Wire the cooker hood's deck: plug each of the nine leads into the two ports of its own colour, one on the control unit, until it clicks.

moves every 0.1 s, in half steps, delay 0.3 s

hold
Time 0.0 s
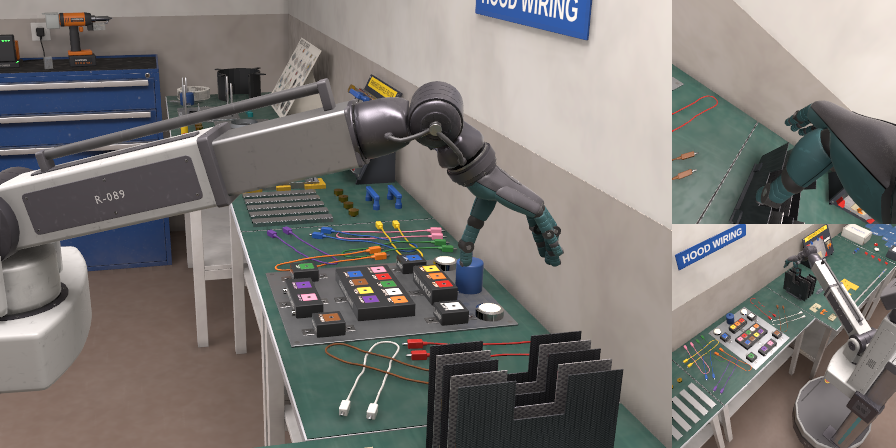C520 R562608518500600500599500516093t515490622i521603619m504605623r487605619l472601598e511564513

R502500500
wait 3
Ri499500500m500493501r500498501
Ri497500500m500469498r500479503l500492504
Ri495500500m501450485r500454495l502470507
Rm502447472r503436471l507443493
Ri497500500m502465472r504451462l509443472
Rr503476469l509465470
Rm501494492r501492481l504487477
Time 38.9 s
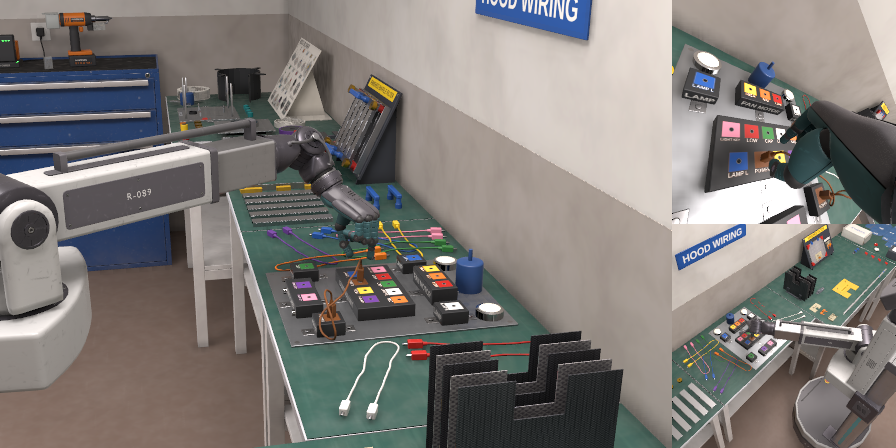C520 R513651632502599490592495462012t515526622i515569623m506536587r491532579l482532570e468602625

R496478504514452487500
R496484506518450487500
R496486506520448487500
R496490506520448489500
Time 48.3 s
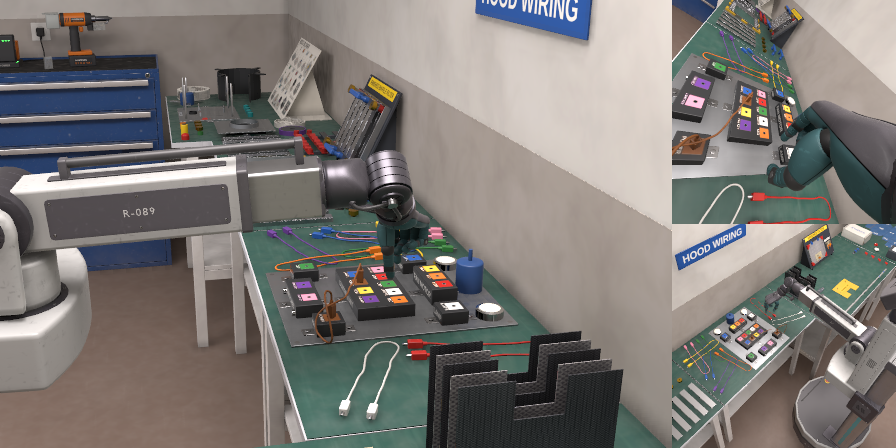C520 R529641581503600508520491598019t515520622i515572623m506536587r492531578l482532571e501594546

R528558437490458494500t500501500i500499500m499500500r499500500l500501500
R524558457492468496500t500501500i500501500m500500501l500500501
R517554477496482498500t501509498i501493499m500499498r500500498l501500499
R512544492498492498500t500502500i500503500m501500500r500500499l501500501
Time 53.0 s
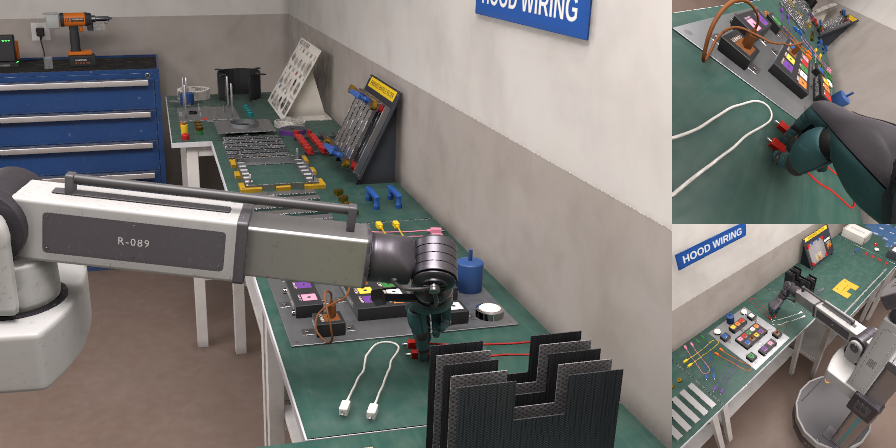C520 R538670566509600500495500600000t515539623i515568623m506537587r491531578l482532570e514616537

Rm500498496r500499496l501500497
R502498498500504504500m500498496
R502498498500512510500m500498496r500500497
R504500500501516514500
R504500500501516516500m500499496
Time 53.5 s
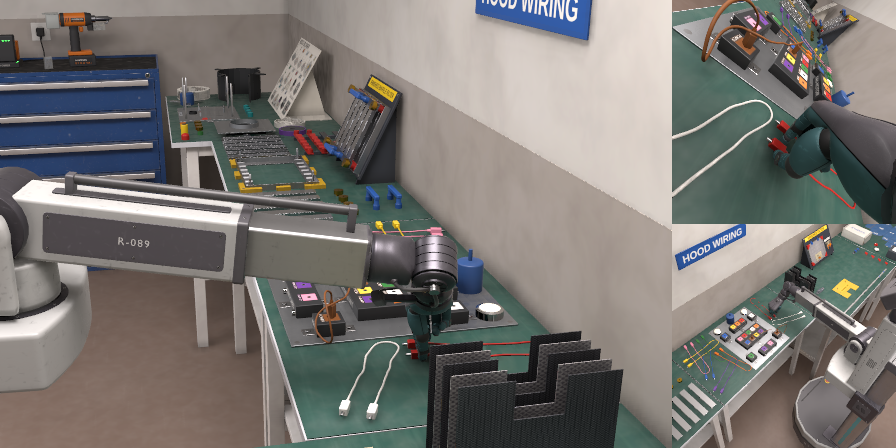C520 R538670566508600500495500600000t515540622i515565623m506535583r492530572l482531565e515617537

R504500500501516516500
R504500498503516516500
R504502498503516516500
R504502498503516516500
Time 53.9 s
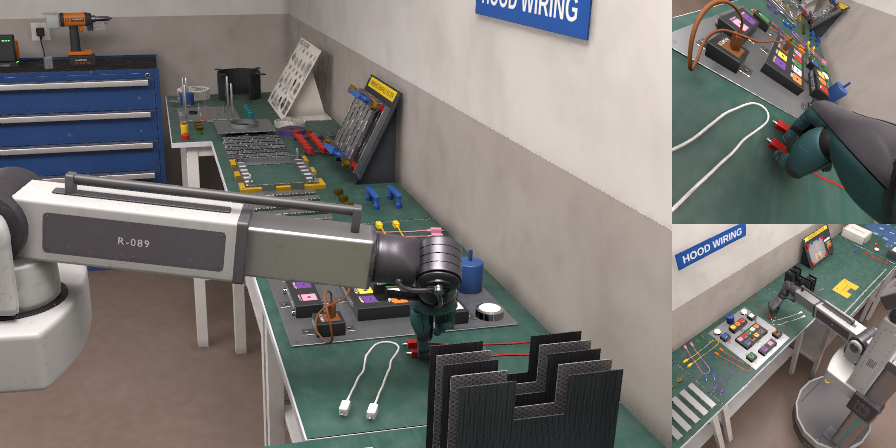C520 R539670566498600500506500600000t515540621i515565623m506534580r492530571l482531564e517617537

R502502500503516516500
R502502498503516516500
R504502498505516516500
R504502498505516516500
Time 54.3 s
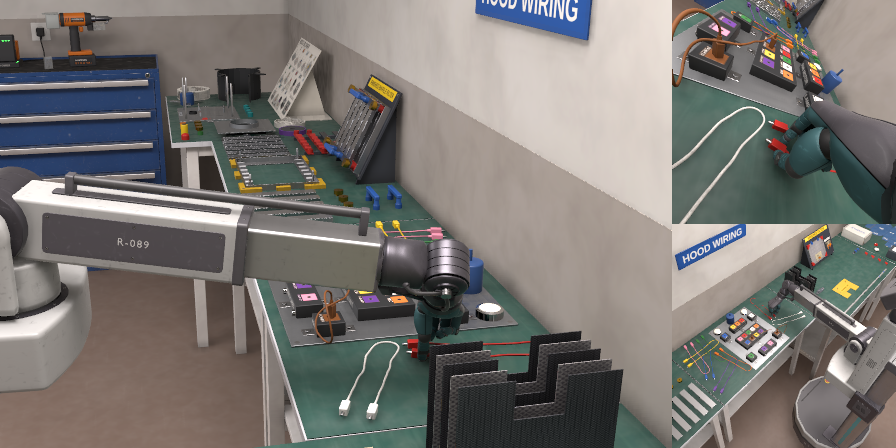C520 R539670566488599502517500599000t515540621i515565623m506534579r492530571l482531564e519618536

R504502498505516514500
R504502498505516514500t501504499l501500500
R504504498507516516500
R502504498507516516500
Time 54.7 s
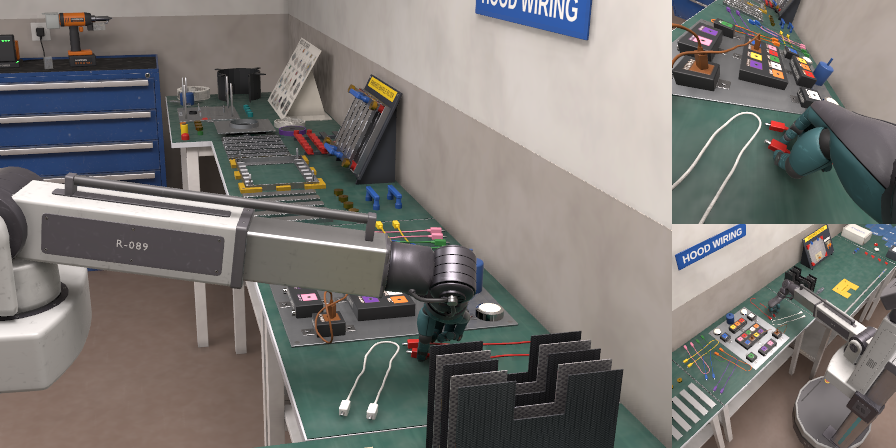C520 R539671566476597507529500596000t515540621i515565623m506534579r492530571l482531564e521619534

R502504498507516514500
R502504498507516514500
R502504496507518514500
R502504498509518514500
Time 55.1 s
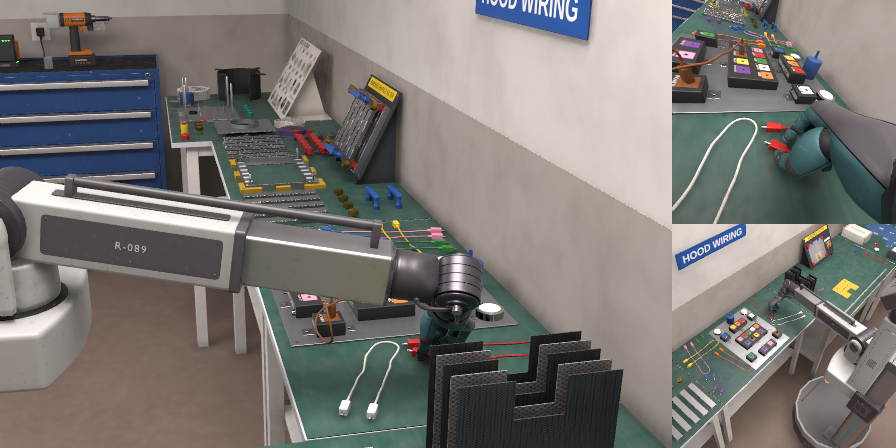C520 R539671565466593515541500591000t515541621i515565623m506534579r492530571l483531563e523622531

R502506498511512518500
R504506496513506524500
R504506496515502527500
R504506498517500527500
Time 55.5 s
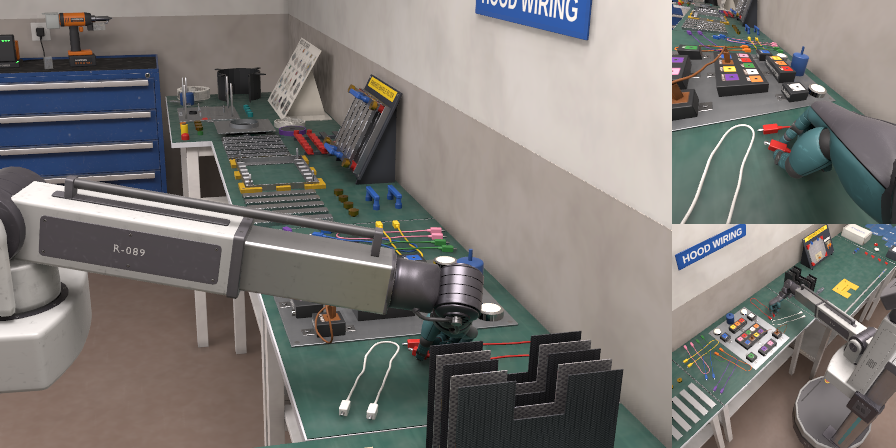C520 R539671565459588525552500585000t515541621i515565623m506534579r492530571l483531563e524625528

R504506498515498521500
hold
hold
hold
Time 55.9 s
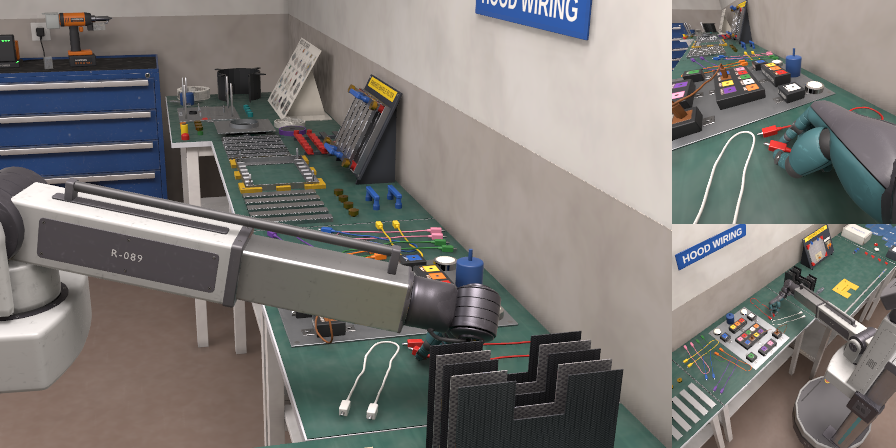C520 R539671565444575535554500584000t516541621i515565623m506534579r492530571l483531563e531631524

Rt500504499i501494499
Rt501510497i502488498m501499498r500500498l501500500
R500500500t501514494i502483496m501499496r500499496l501500497
Rt501515494l501500496
Rt501513495i502486497m500499496r500499496l501500496
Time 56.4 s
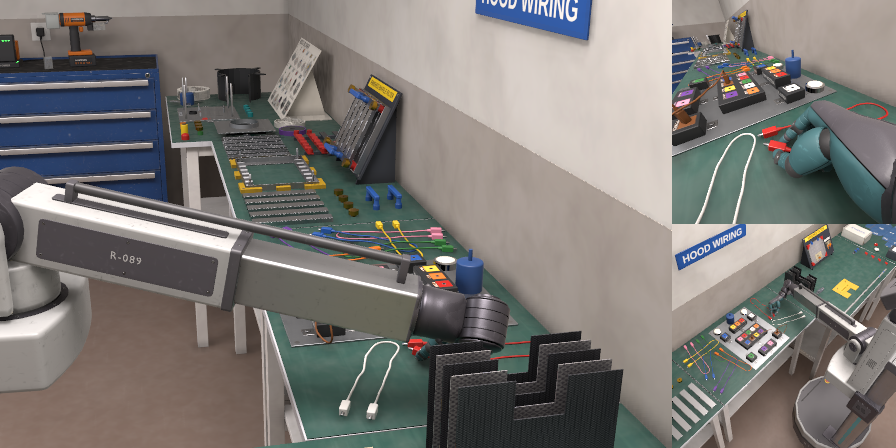C520 R540671565442573536553500585000t516541621i516565623m506534579r492530571l483531563e531631524

R500500500m500499496r500500496l501500497
Rt501514495m500499496r500500496
Rt501514494m500499496
hold
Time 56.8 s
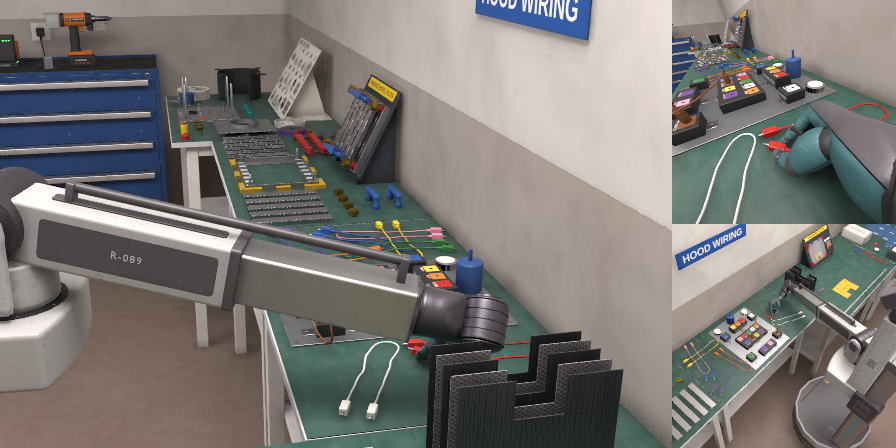C520 R539671565442573536553500585000t516541622i516564622m507533575r492529567l483531559e531631524

R502496498t501515493i502486496m500500498r499500498
R504494496i502485496
R510494494t501516493
R516494489i502484496m500500499
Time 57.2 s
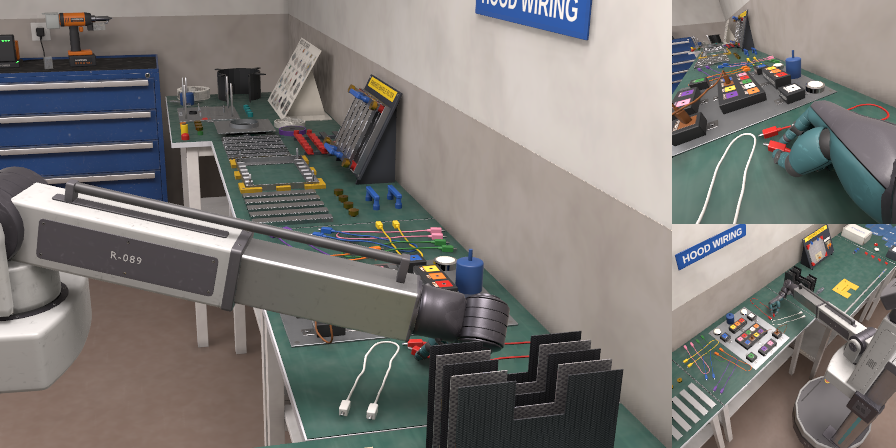C520 R539671565442573536553500585000t516541622i516563622m507532571r493529565l483531557e531631524

R522492487
R522490487
R520482487
R518472487
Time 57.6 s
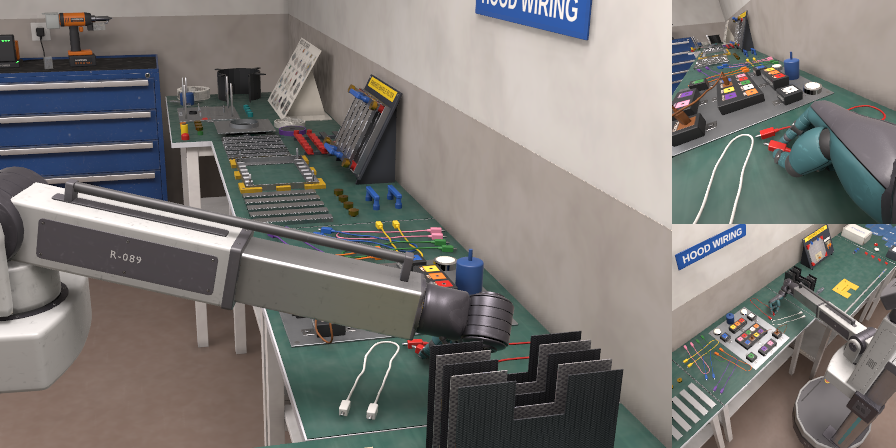C520 R541670564442573536553500585000t516541622i515564622m507533571r492529564l483531557e533630523

R514458491
R510448498
R504446512496502492500
R503448528489502484500
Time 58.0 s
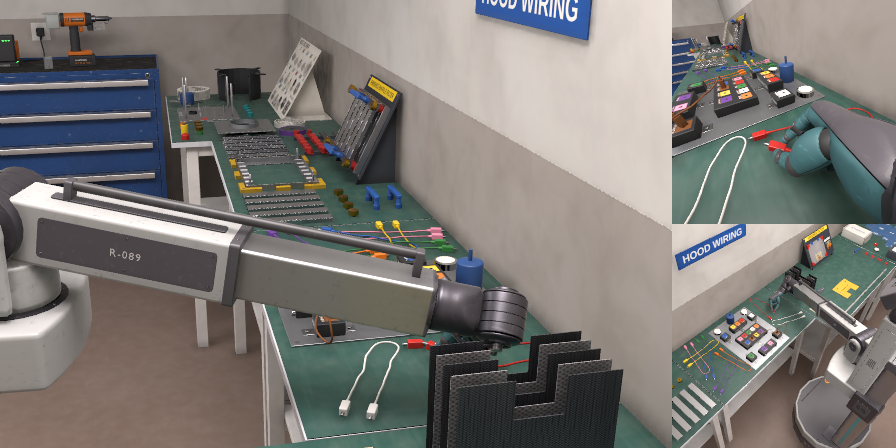C520 R545666561442573536553500585000t516541622i515564622m507533570r492529564l483531557e537627520

R500456544483502473500
R500468554479502463500
R498476562474502461500
R499480566472502459500
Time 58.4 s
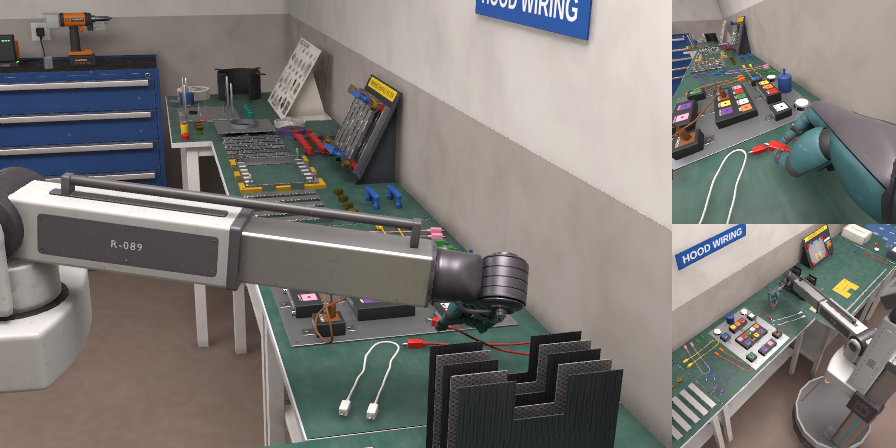C520 R547655563447578533554500584000t516541622i515564622m507533570r492529564l483531557e536615523

R499482570472502459500
R499484572474502459500
R501488574474502459500
R501490574472502459500
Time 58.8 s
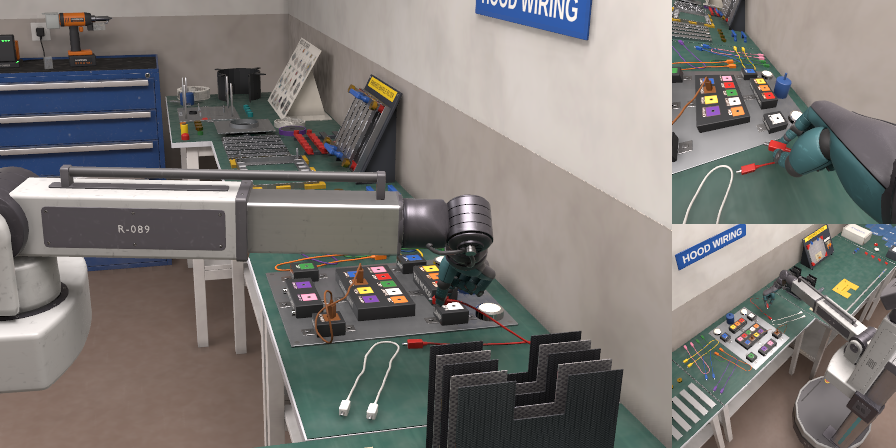C520 R548649576472594518555501584000t516541622i515564622m507533570r492529564l483531557e524602540

R501492574472502459500
R499494574474502459500
R499496572474502459500
R501498572472502459500
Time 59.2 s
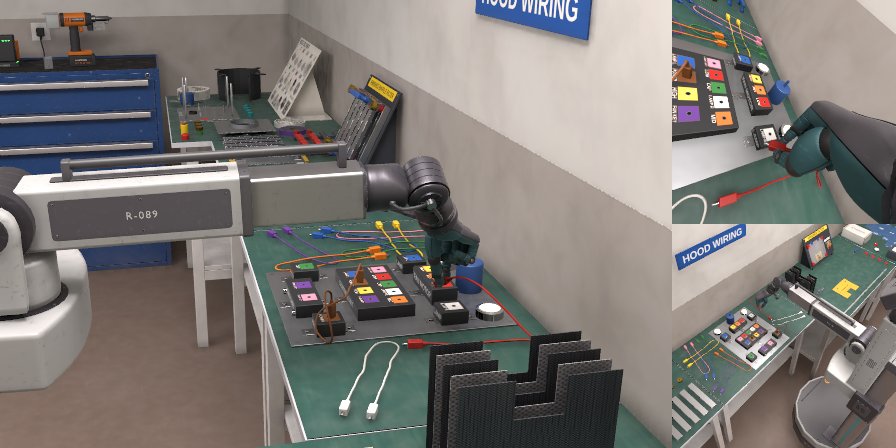C520 R549646593505600495556501583000t516541622i515564622m507533570r492529564l483531557e507596567

R501500570472502461500
R501504568472502461500
R501508564472502459500
R500512560472502461500t501514494i503483496
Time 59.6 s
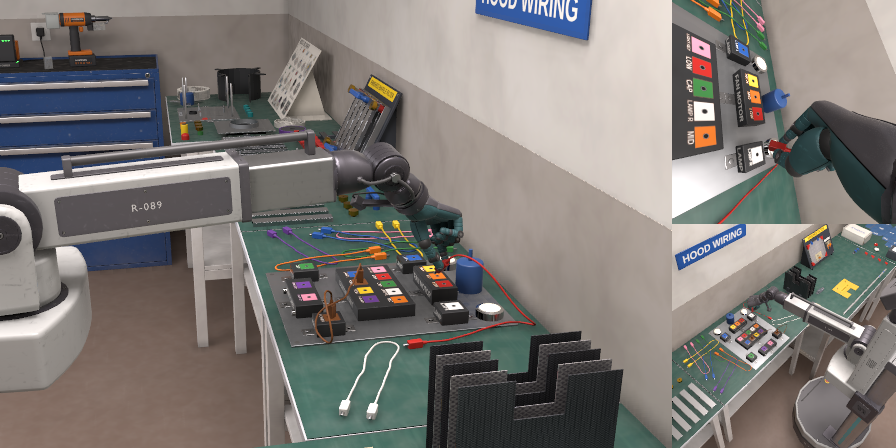C520 R550645608534591476557500582000t516541622i515564622m507533570r492529564l483531557e495599587

R502520550477500467500
R501528536483500475500
R503528520489500486500
R502524508
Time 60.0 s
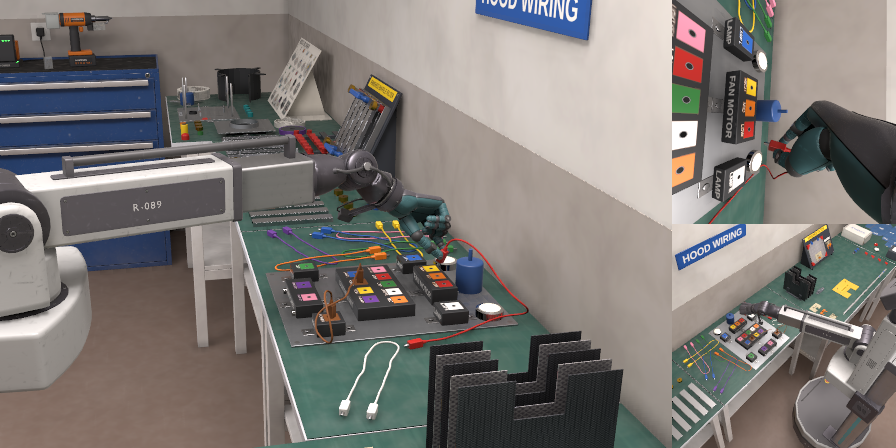C520 R550646621557571459559500581000t516541622i516563622m507533570r492529564l483531557e486608605

R502516500
hold
Rt501516493i501486496
hold
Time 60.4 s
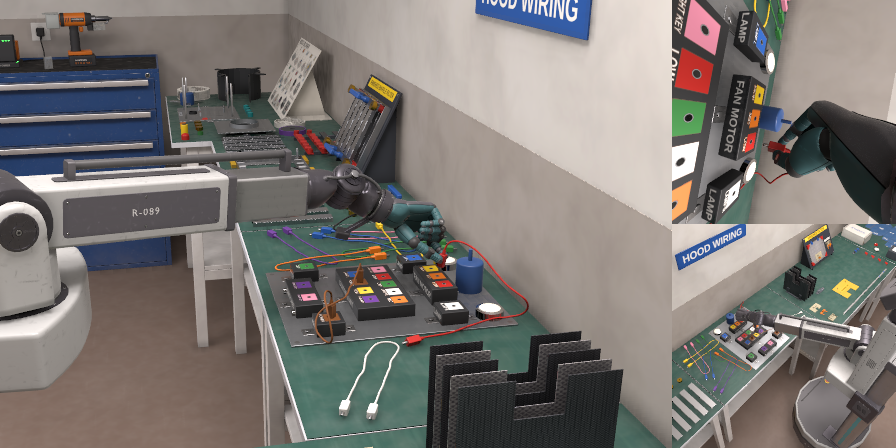C520 R551651625563563454558500581000t515540622i517562622m507533570r492529564l483531557e484614609

Rt502517493
hold
hold
hold
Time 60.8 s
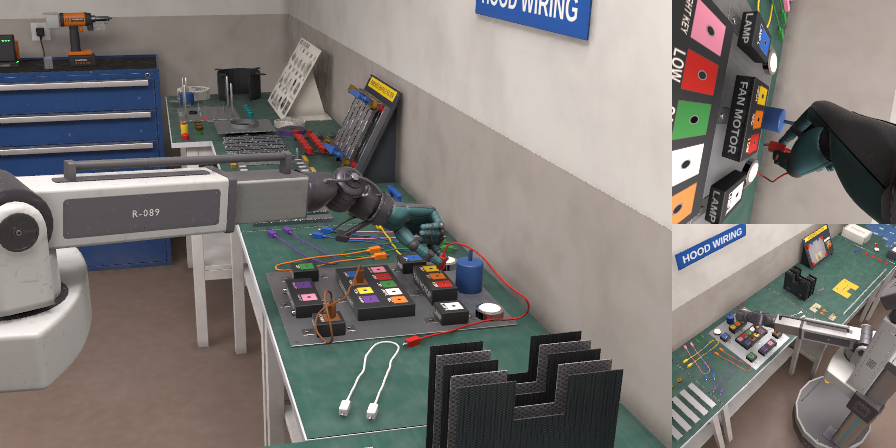C520 R551652625563563454558500581000t515540622i516563622m507533570r492529564l483531557e485614609

hold
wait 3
R500510492502500490500
R498522488501500482500
R500522492
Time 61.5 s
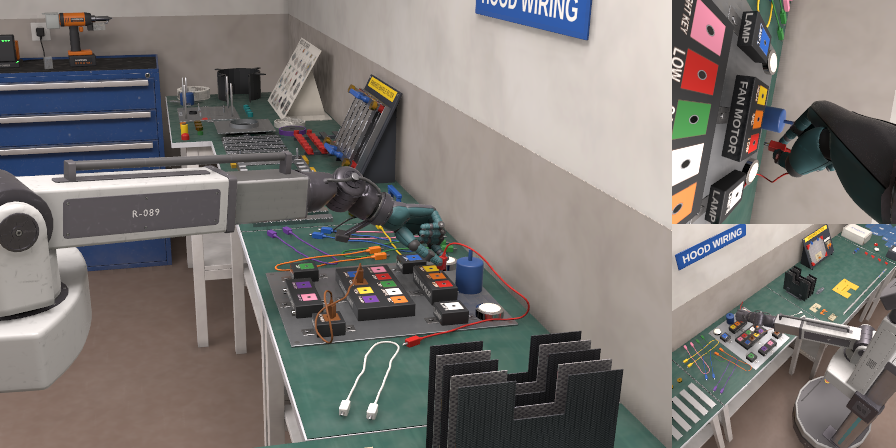C520 R551652625563563454558500581000t516541622i516564622m507533570r492529564l483531557e485614609

R504514500500500496500
R508510502
R508510500
R508508500
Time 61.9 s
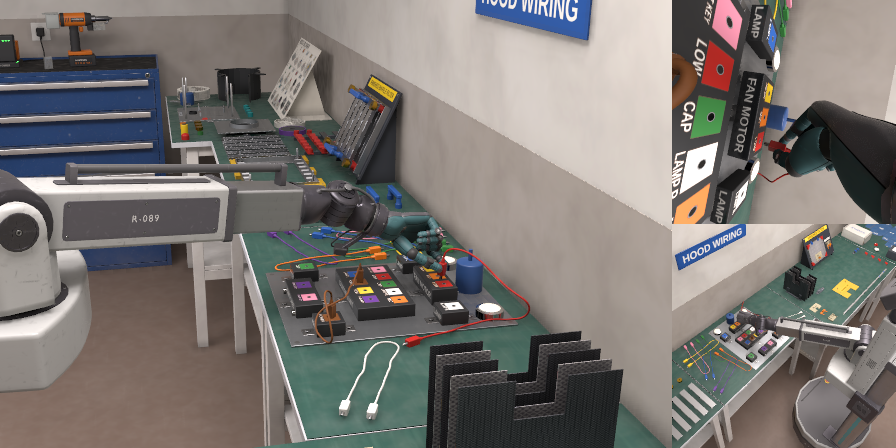C520 R551655624568558455558495581000t516541622i516564622m507533570r492529564l483531557e482620608

R506506500
hold
R500502498
R498502498
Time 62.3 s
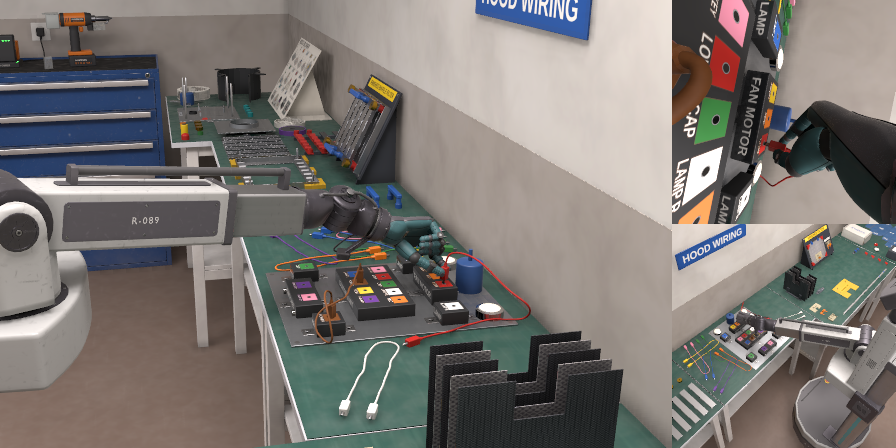C520 R552657624568558455558495581000t515541622i516564622m507533570r492529564l483531557e483622608

R496502498
R498504498
hold
R502502500
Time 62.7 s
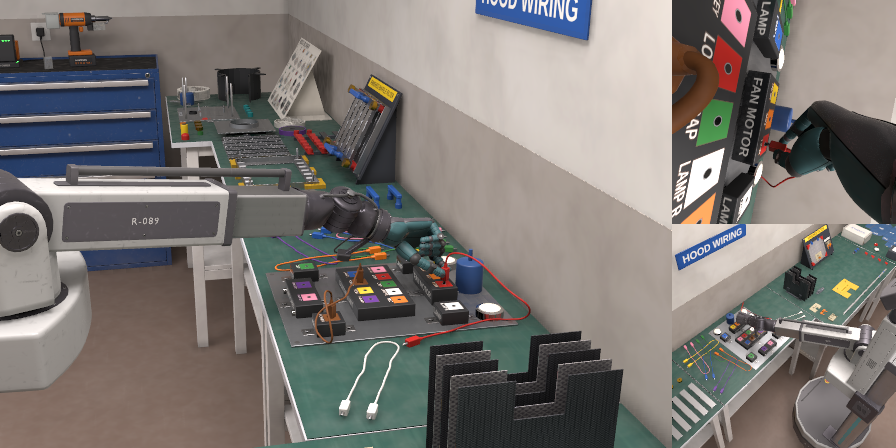C520 R552657624568558455558495581000t515541622i516564622m507533570r492529564l483531557e483622608

R502502500
hold
hold
hold
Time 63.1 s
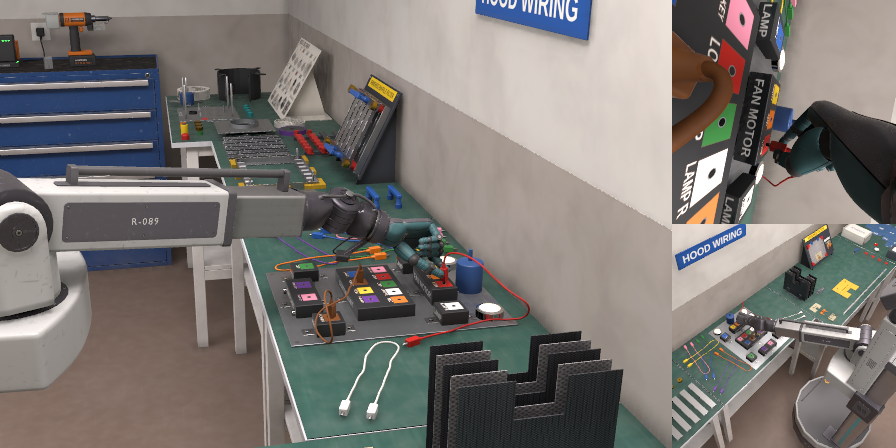C520 R551658625568558455558495581000t515541622i515564622m507533570r492529564l483531557e483623608

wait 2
R504500498504500508500t502514494
R504498498511500514500
R506498498513500518500t502513495i502485497
R506498496513500518500
R504498496513500518500
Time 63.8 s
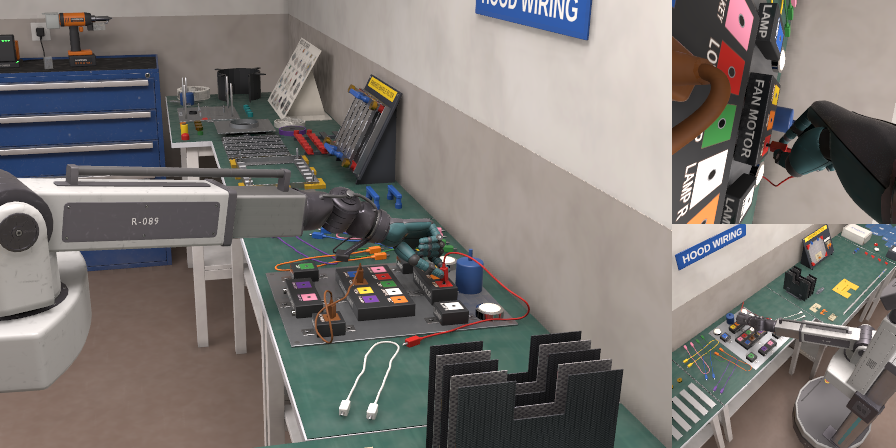C520 R551658625566561456559495581000t515541622i515564622m507533570r492529564l483531557e484621607

R504498498513500518500t503513495i502487497
R504498496513500518500i502488497
R502498496515500519500
R502498496515500519500
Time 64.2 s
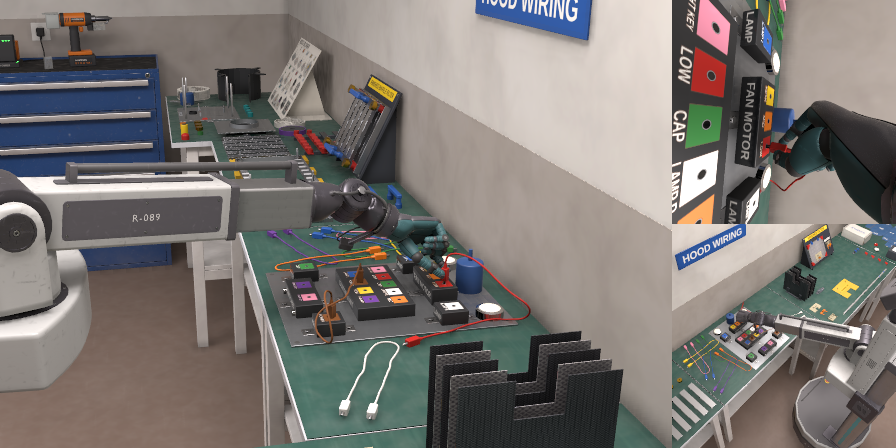C520 R552658625559571461559495580000t515540622i516563622m507533570r492529564l483531557e487617605

R502498496513500518500
R502500496513500518500
R502500496513500518500
R504498496513500520500
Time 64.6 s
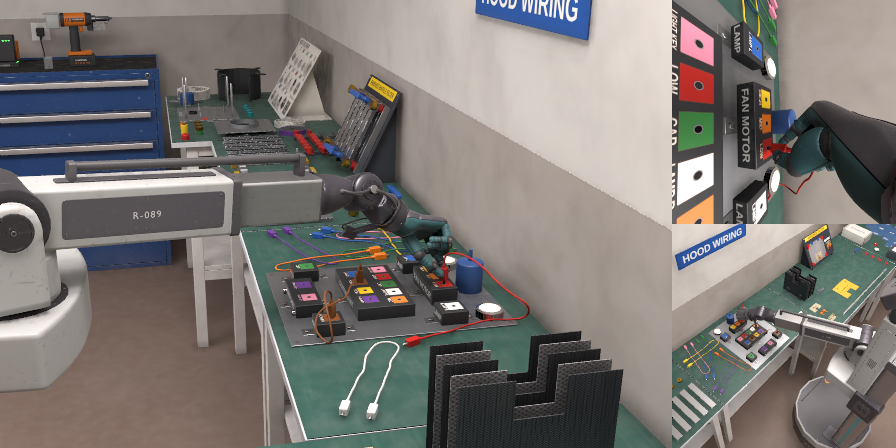C520 R552657624547583470560495580000t515540622i516563622m507533570r492529564l483531557e493612601

R506498496513500520500
R506500496513500518500
R506500496513500518500
R506500496515500517500
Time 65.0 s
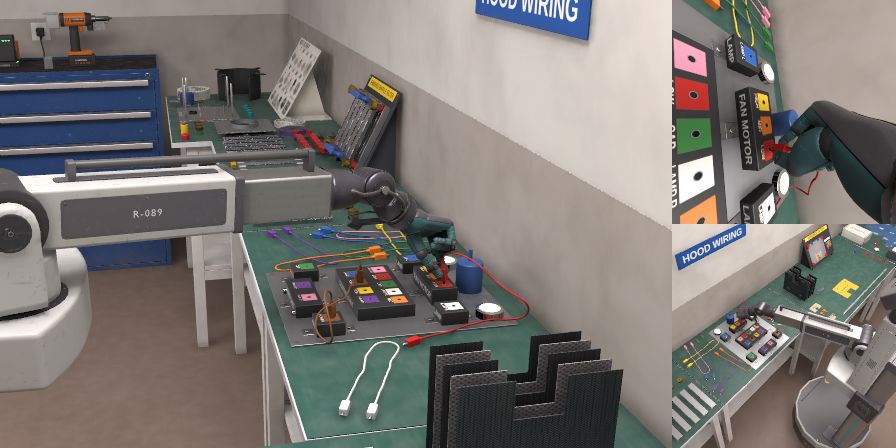C520 R552657624535591478560496580000t515540622i516563622m507533570r492529564l483531557e499609598

R506500498515500517500
R506500496513500518500t502517494i502487497
R506500496513500520500
R504500496517500523500
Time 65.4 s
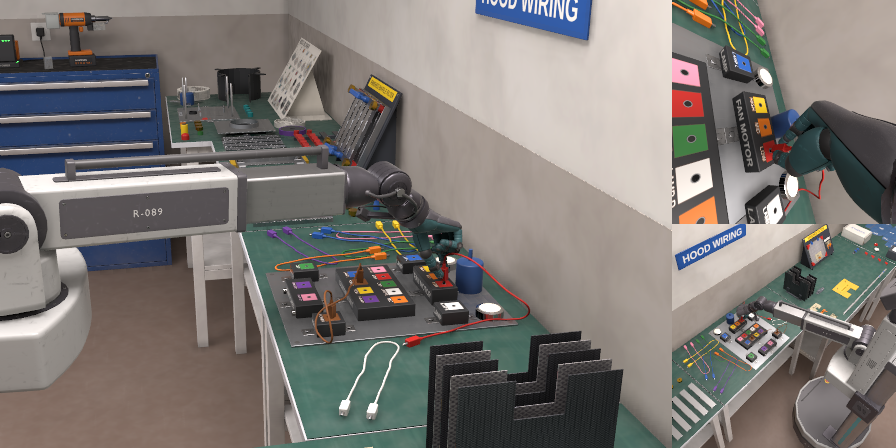C520 R552658624523596487561496579000t515540622i516563622m507533570r492529564l483531557e504607594

R506500496517500523500
R504500498506500510500
R500502500496500494500
hold
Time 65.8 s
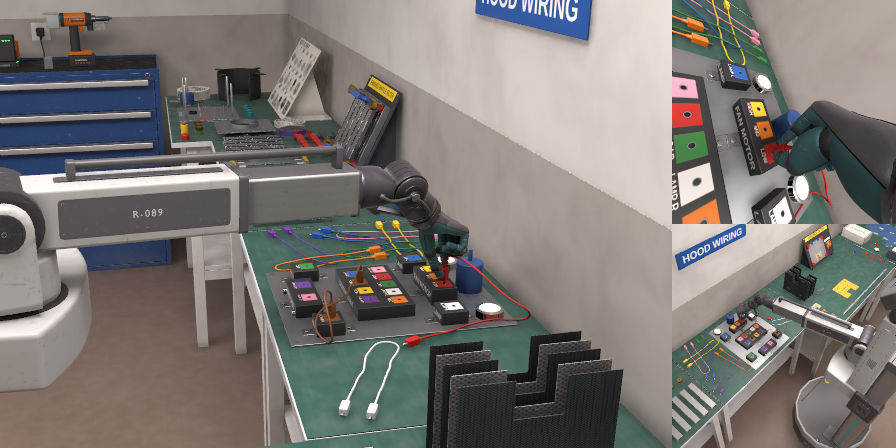C520 R552657624508600498562497579000t514540623i516562622m507533570r492529564l483531557e512607590

R500500500498500496500
hold
hold
R500502498
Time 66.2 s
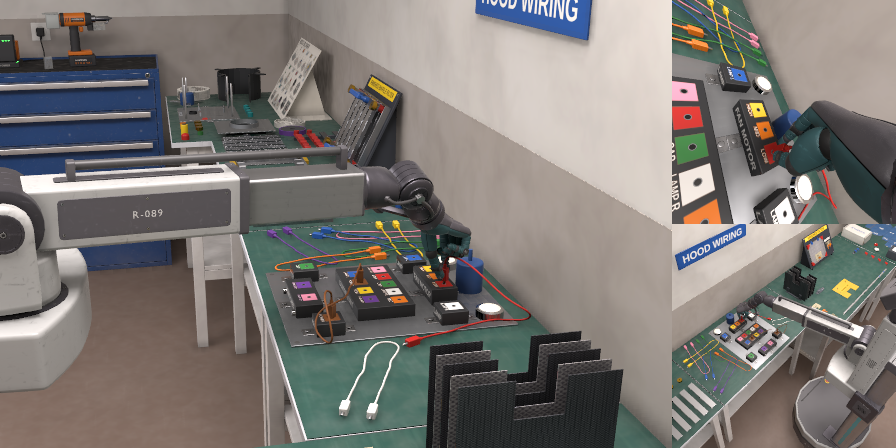C520 R552658624509600497562497579000t514540623i516562622m507533570r492529564l483531557e511607591

hold
hold
hold
hold
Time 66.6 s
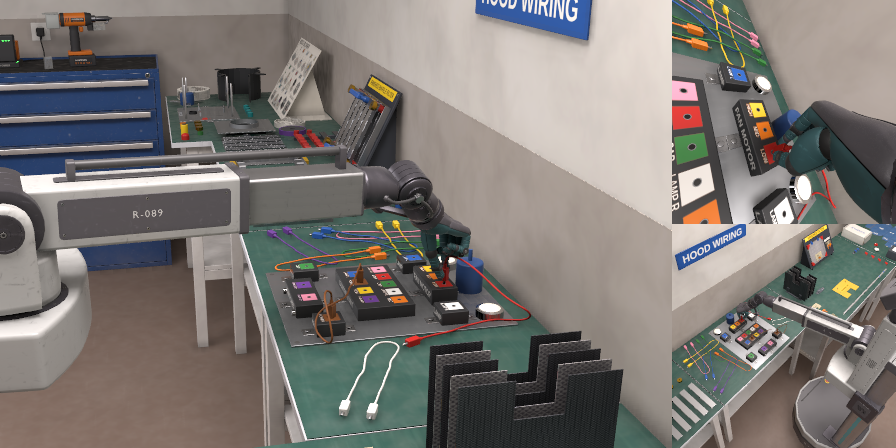C520 R552657624510599497562497579000t514540623i516562622m507533570r492529564l483531557e510607591

Rt503521491i502484495
R500502502t504527487i503477492
R502504502i504476492
Rt505527486
R502506500i504476492
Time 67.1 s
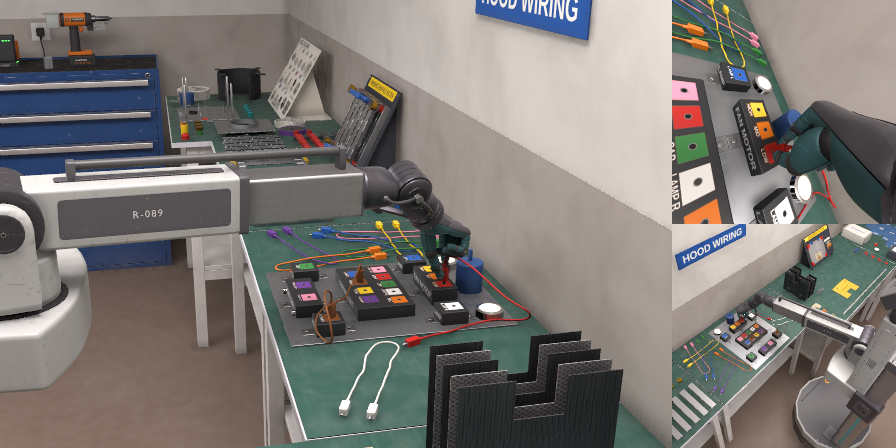C520 R552658624510599497562497579000t514540623i516563622m507533570r492529564l483531557e510607591

R500508500
R500508498
R500508498
R502508498
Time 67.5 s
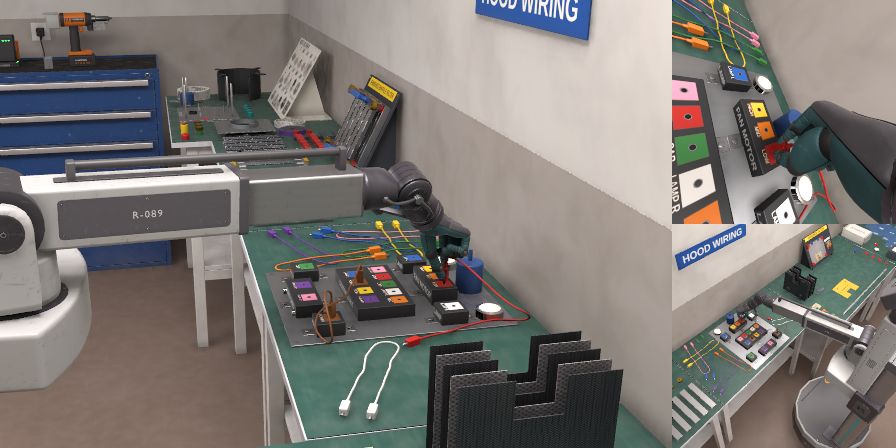C520 R552658624510599497562497579000t512542622i520562623m507533571r492529564l483531557e510607591

hold
hold
hold
Rt513524488
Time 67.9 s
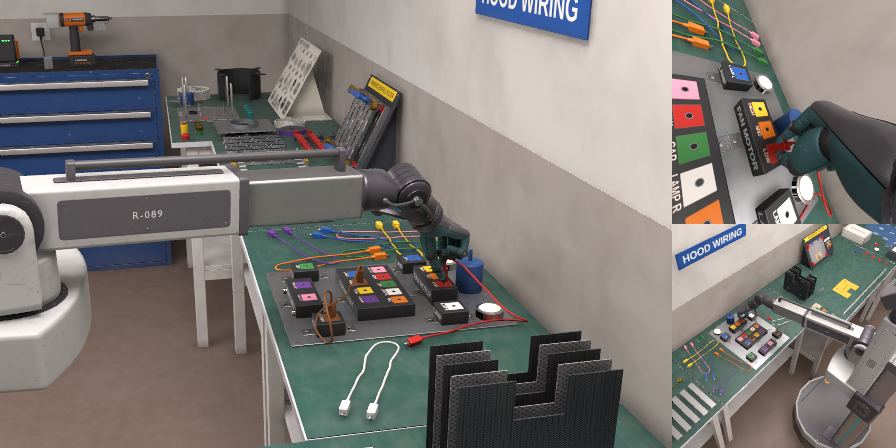C520 R552659624510599497562497579000t510543621i521562623m507533571r492529564l483531557e510608591

hold
hold
Rt512520491
hold
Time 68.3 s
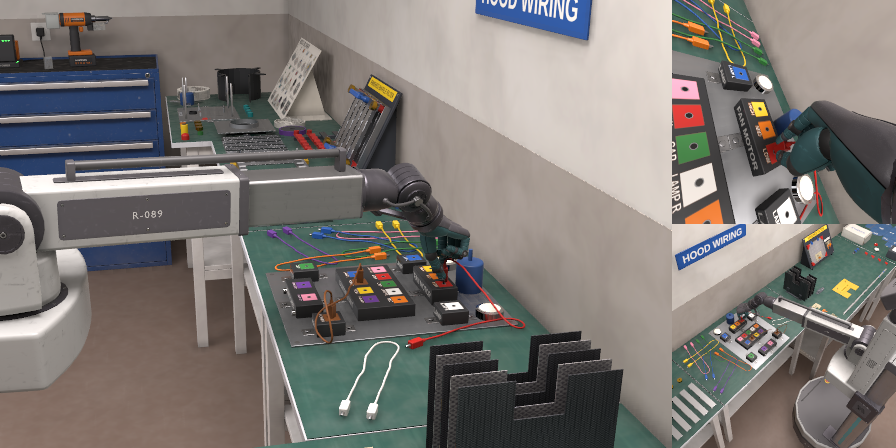C520 R552659624510599497562497579000t512542622i521562623m507533571r492529564l483531557e510608591

Rt511521490
hold
hold
hold
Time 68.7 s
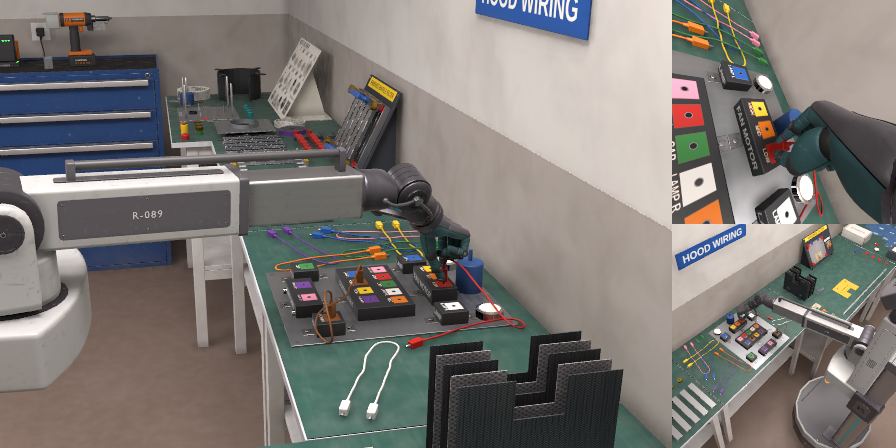C520 R552659624510599497562497579000t513542622i521562623m507533571r492529564l483531557e510608591

R504508498t512521490
R506510498t515521490
R504512500t515521490
R500514500
R498514500
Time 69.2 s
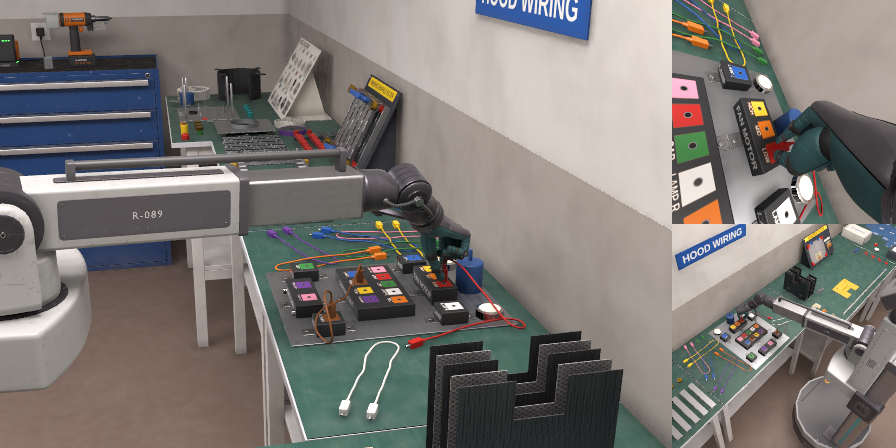C520 R553659624510599497562497579000t516541623i521562623m507533570r492529564l483531557e511608591

R498514498t507522490
R500514498
R502514496
R502514498
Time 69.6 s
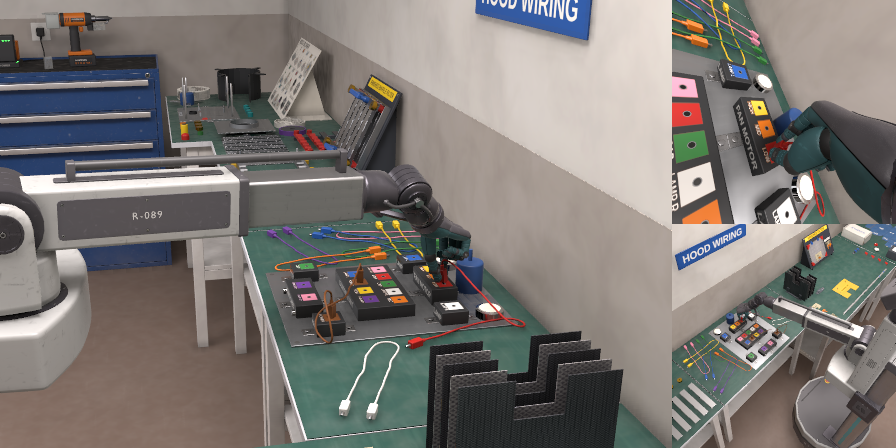C520 R553659624510599497562496579000t521540623i520562623m507533570r492529564l483531557e510608591

hold
hold
hold
hold
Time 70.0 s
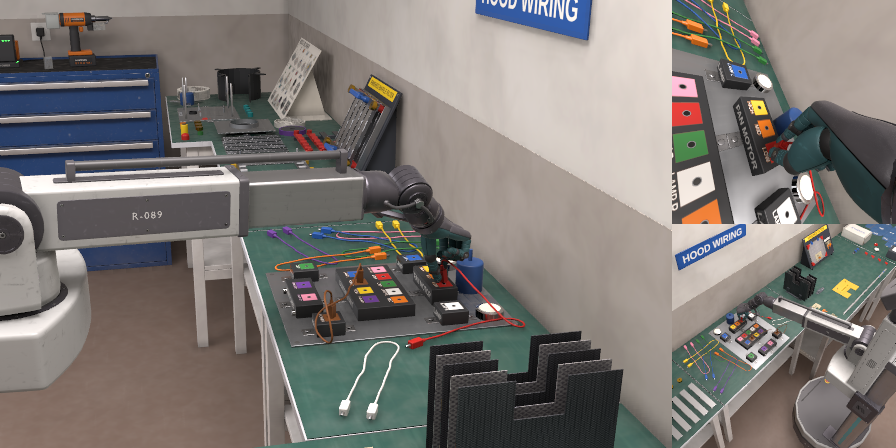C520 R553659624510599497562496579000t522540623i520562623m507533570r492529564l483531557e511609591

R502510498t497509496i498489497m499504518r499503513l499502514
R502506498t491491498i495500499m499506521
R502502496t490486498i495503500m499507520
R504500496t491482498i496506500m500506512r500501503l500501504
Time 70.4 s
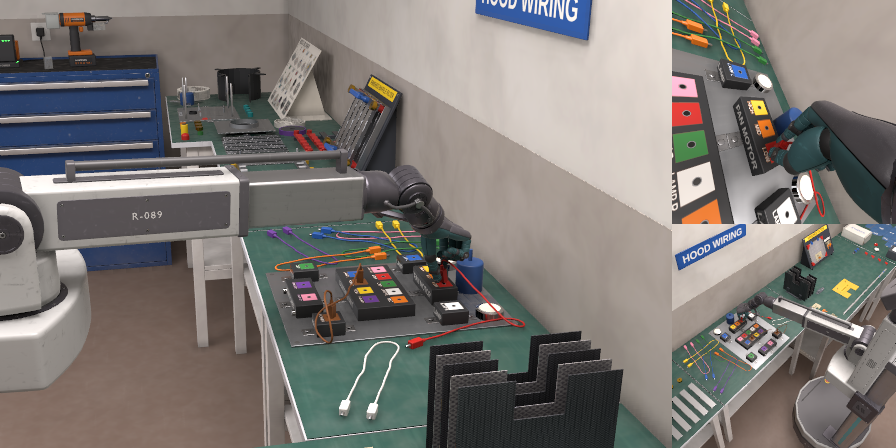C520 R553659624510599497562496579000t522540623i519562623m507533573r492529568l483531560e511608591

R502498498t498490500i497506500m500504507
R500496498t502497501i498503500
R500492500t503502501i500501500m500501501
R502486500i500499500m500500499
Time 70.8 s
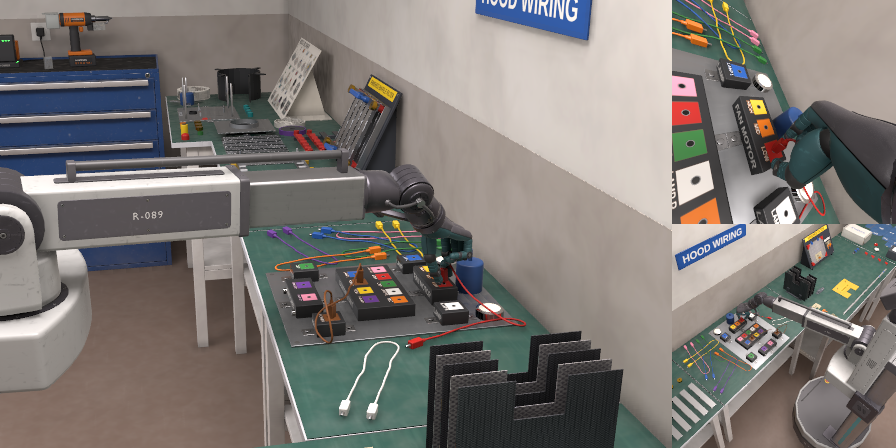C520 R553659623509600497562497579015t512524621i515569623m506539592r491532578l481532570e511608590

R502474498m500499498
R500466498m500498497
R500464498m500497496
R502470498m500498496
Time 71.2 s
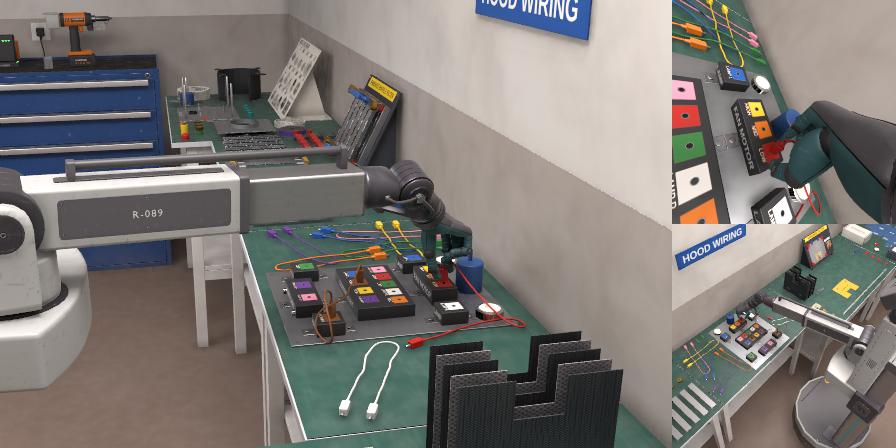C520 R553656624509599497562497579014t515526622i515569623m506539592r491532578l482532571e511605591

R502482498
hold
hold
hold
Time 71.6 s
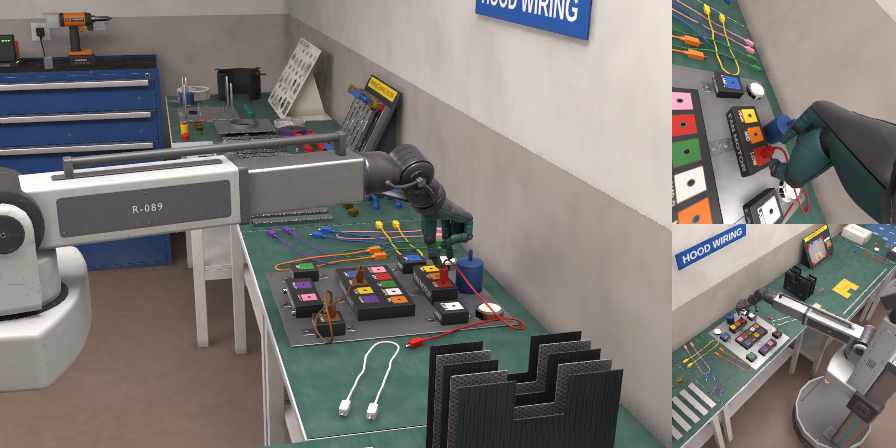C520 R553649624509599497562497579012t515526622i515569623m506537587r491532578l482532571e511600591

R500480502508512502500
R500462506516528503500
R498462510522538503500
R499474514526544503500
R497482516530548499500
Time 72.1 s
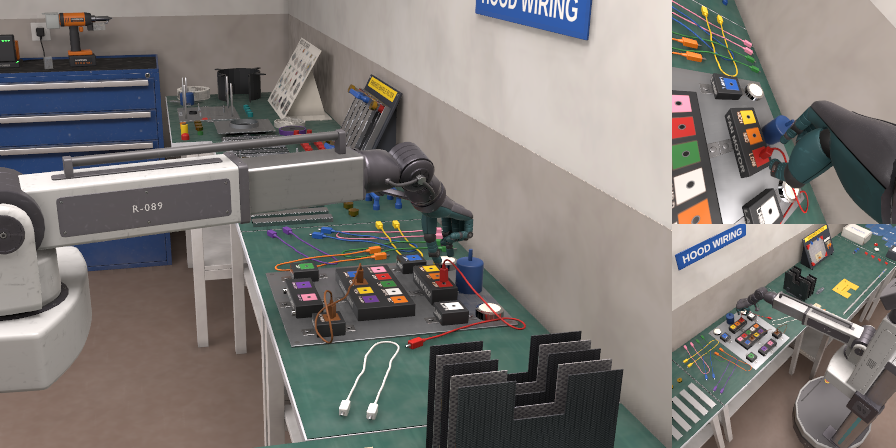C520 R553647624508600500566494575012t515526622i515569623m506537587r491532578l482532571e509597591

R497490514528548497500
R496502512524542495500
R498512510520534495500
R498510506512520496500
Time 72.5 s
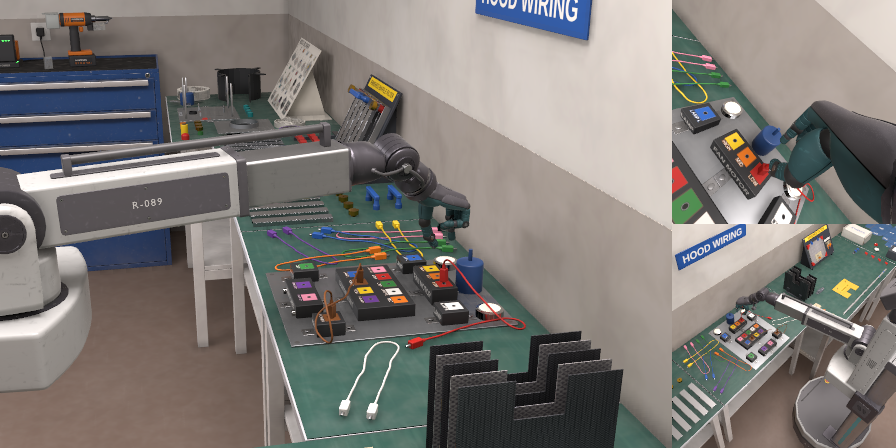C520 R552641628509599514585485551012t515526622i515569623m506537587r491532578l482532571e503597592

hold
hold
hold
Rt505502501i500504500m500500501
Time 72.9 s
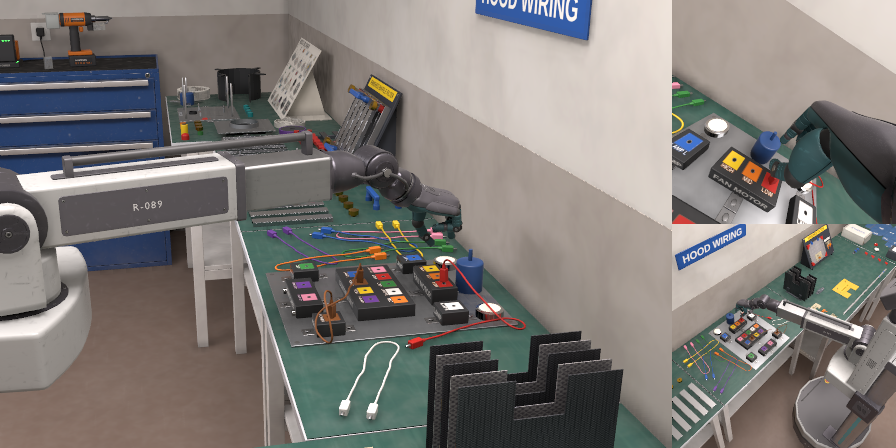C520 R552643631518595525594476526012t515526622i515569623m506537587r491532578l482532571e496602595

Rt528515498i501524498m499509516r499501503l500500502
Rt546533487i505551487m497547535r496523531l497508515
Rt545550471i510559474m496585525r493570538l488536531
R502500498t521558459i510544473m498594497r492597514l481568521
Rt494549462i507522482m502562481r495583484l483573498
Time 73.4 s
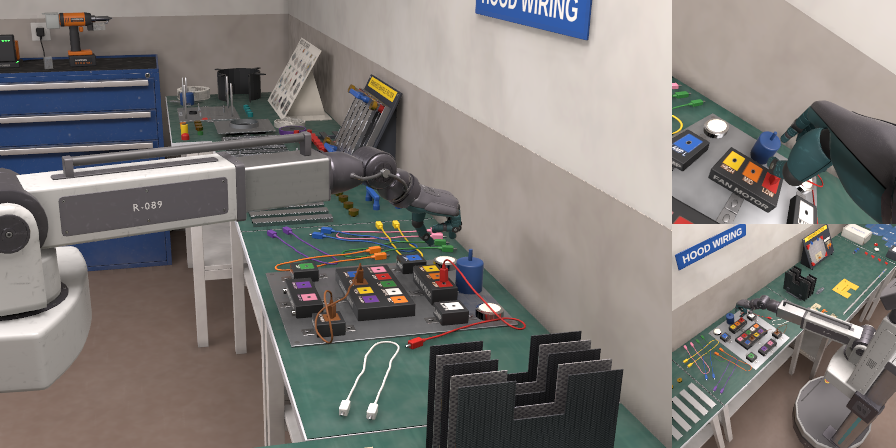C520 R552643631518595525594476526015t533534622i515584623m506542598r491533581l481533572e496602595

Rt485528478i503509491l488548484
Rt489510493i501497502m502505495r500515487
Rt498496506i499463522m501480513r500496504l498504496
Rt499483517i496416513m500430517r502458523l502483511
